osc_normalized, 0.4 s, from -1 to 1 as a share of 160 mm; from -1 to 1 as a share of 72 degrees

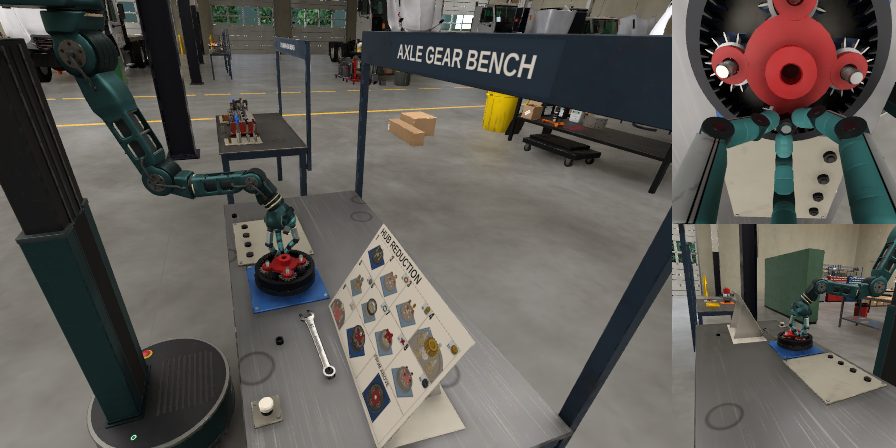R 501 -159 89, 0 0 -100, -88 48 0, 16, tips 0 -14 151, 15 9 152, -14 8 152. Base. Camera 344 -1101 708, 30 82 -49, 94 -33 2

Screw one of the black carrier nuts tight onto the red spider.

[-0.004, 0.004, -0.005, 0.003, -0.002, -0.537, 0.76, 0.000, 0.076, -0.056, -0.091, -0.046, -0.093, 0.090, -0.052, -0.089, 0.000, 0.000, 0.000]
